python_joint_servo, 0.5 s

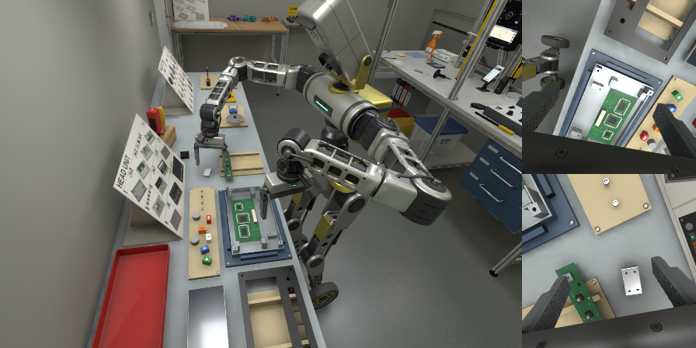R joints 91 42 -106 95 -87 63 -15, 484 -158 943, 9 20 -98, 92 -39 0, 96. L joints 104 68 -91 116 100 -99 -41, 380 290 1092, 0 0 -100, 100 0 0, 110. Torso joints 469. Base. Camera 653 736 1645, -31 -70 -64, -93 37 5
right.servo_j([1.589, 0.742, -1.845, 1.667, -1.524, 1.095, -0.264])
right.gripper.move(0.096)
left.servo_j([1.816, 1.184, -1.585, 2.022, 1.745, -1.721, -0.721])
left.gripper.move(0.110)
torso.move(0.469)
base.move(0.000, 0.000, 0.000)

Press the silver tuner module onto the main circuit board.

right.servo_j([1.574, 0.855, -1.826, 1.639, -1.492, 1.080, -0.376])
left.servo_j([1.817, 1.183, -1.585, 2.022, 1.746, -1.723, -0.720])
